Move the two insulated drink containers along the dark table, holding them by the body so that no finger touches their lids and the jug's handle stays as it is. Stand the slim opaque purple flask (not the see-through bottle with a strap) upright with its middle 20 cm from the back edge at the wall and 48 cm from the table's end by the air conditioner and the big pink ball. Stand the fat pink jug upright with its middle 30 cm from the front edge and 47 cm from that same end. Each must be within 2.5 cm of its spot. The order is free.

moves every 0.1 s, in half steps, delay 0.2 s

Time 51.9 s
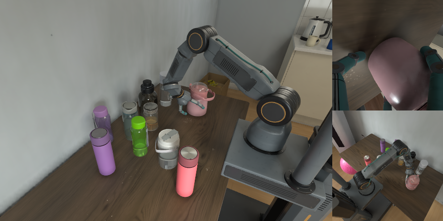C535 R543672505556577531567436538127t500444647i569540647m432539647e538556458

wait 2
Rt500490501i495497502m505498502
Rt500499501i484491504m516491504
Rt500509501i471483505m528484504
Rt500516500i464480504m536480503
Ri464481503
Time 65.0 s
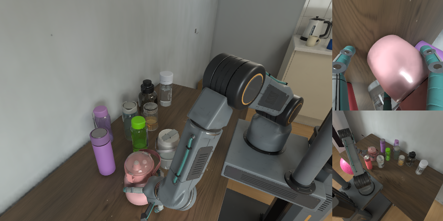C535 R487667354462576552454436561142t500420647i570540647m430540647e537548344

R541464448
R539436450
R530404462
R522384475
R514372485
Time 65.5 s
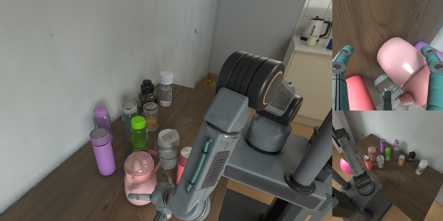C535 R493658345461576552454435561142t500419647i570540647m430540647e546542340

R511370488
R510378491
R508390491
R506410494
R505430496
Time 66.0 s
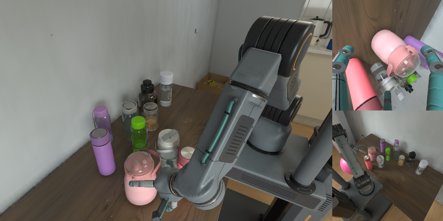C535 R496634342461577551454436561142t500419647i570540647m430540647e556527347

R504454499500500500500
hold
R501490502
hold
hold
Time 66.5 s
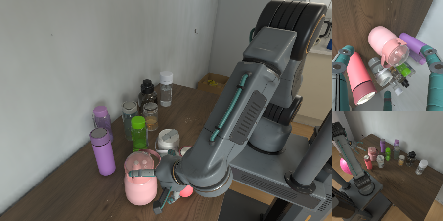C535 R496625341462577551454436561142t500419647i570540647m430540647e560523351

hold
hold
R499500502
hold
hold
R501500502
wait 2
